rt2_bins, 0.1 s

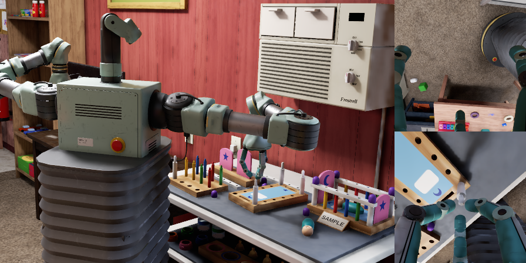R 242 -430 148, 0 0 -100, -90 44 0, 18, tips 0 -17 146, 15 8 147, -15 8 146. L 369 372 288, 0 0 -100, 0 -100 0, 142, tips 0 82 147, 71 -41 147, -71 -41 147. Base. Camera -1393 -652 669, 94 25 -23, 26 -97 2

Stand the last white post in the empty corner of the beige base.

0 136 142 133 128 128 128 221 128 128 128 128 128 128 128 128 128 128 128 128 128 128 128 0 128 128 128 128 128 128 128 128 128 128 128 128
